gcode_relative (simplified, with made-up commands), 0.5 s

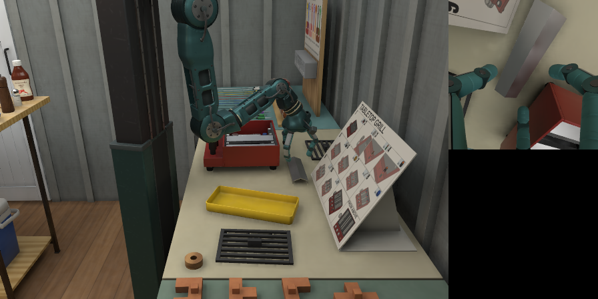R 343 216 72, -2 6 -100, -98 -19 1, 78, tips 0 -48 153, 41 24 152, -40 23 152. Base. Camera 473 -1065 627, -27 88 -39, 96 28 -3

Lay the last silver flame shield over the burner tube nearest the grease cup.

G91 G1 X-2.5 Y-3.3 Z-16.1 A-2.5 B-0.9 C2.8 S77.8
